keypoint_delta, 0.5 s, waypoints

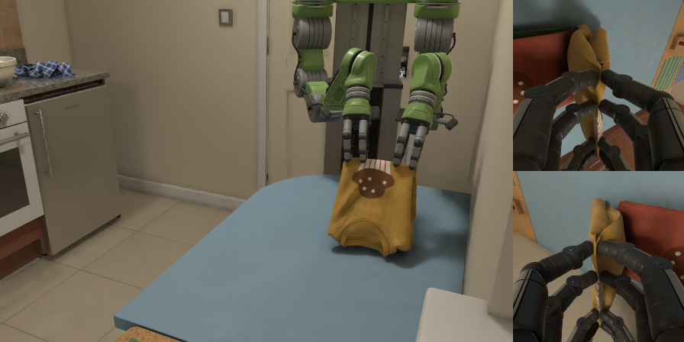R 241 383 1072, -9 80 -59, 27 59 76, 2, tips 18 -11 146, 18 7 145, -18 8 145, -18 -8 146. L 349 383 1032, -32 80 -51, -27 -60 -75, 0, tips 19 9 146, 18 -8 145, -18 -8 145, -18 8 146. Base. Camera 574, 0 36 93, 100 0 0

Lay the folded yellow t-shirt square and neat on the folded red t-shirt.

R538588602497492491495488482t500510496i500487494m500486494r500515493 L539588602497492491494488483t500492497i500513494m500515493r500486494
